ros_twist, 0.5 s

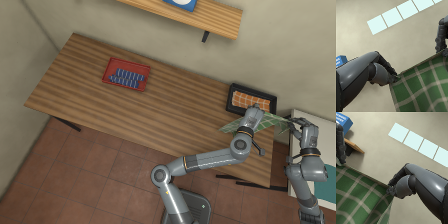R 687 -66 477, 73 23 -65, 66 2 75, 0, tips 19 37 125, 24 53 125, 6 49 125, -13 40 63. L 680 112 477, 72 -26 -64, -67 -1 -74, 0, tips 17 -39 125, 24 -52 125, 6 -51 125, -14 -42 56. Base. Camera 291 490 1146, 35 0 -94, 30 -95 11

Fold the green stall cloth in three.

right_twist: {linear: {x: 0.000, y: 0.000, z: 0.000}, angular: {x: 0.00, y: 0.00, z: 0.00}}
right_gripper: {position: 0.000}
right_thumb: {thumb_x: 0.000, thumb_y: 0.000, thumb_z: 0.000}
right_index: {index_x: 0.000, index_y: 0.000, index_z: 0.000}
right_middle: {middle_x: 0.000, middle_y: 0.000, middle_z: 0.000}
right_ring: {ring_x: 0.000, ring_y: 0.000, ring_z: 0.000}
left_twist: {linear: {x: 0.000, y: 0.000, z: 0.000}, angular: {x: 0.00, y: 0.00, z: 0.00}}
left_gripper: {position: 0.000}
left_thumb: {thumb_x: 0.000, thumb_y: 0.000, thumb_z: 0.000}
left_index: {index_x: 0.000, index_y: 0.000, index_z: 0.000}
left_middle: {middle_x: 0.000, middle_y: 0.000, middle_z: 0.000}
left_ring: {ring_x: 0.000, ring_y: 0.000, ring_z: 0.000}
cmd_vel: {linear: {x: 0.000, y: 0.000}, angular: {z: 0.000}}
